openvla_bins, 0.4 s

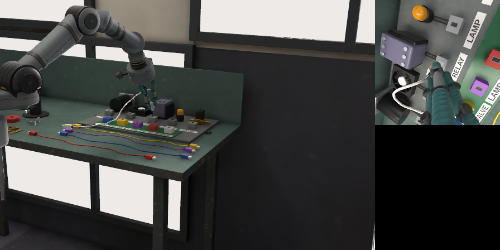R -148 -86 1882, 17 72 67, 60 46 -65, 17. Base. Camera 555, 3 -96 -29

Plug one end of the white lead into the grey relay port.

125 139 137 129 128 129 1 128 128 128
